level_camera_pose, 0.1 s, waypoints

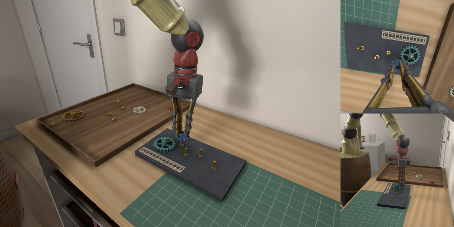R 39 360 559, -1 100 0, -90 -1 43, 16. Camera 1277, 0 48 88, 100 0 0
R510590390499600500410499543016

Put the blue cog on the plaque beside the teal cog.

R510591389499600500410499544000
